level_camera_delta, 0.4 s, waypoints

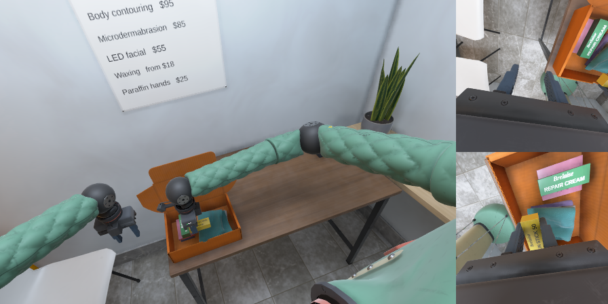R -215 721 449, 0 100 0, -26 0 97, 29. L -427 661 390, 0 100 0, 96 0 29, 50. Base. Camera 856, -7 64 77, 99 12 0

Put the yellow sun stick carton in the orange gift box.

R437522479500495501497 L500500500 B500500500
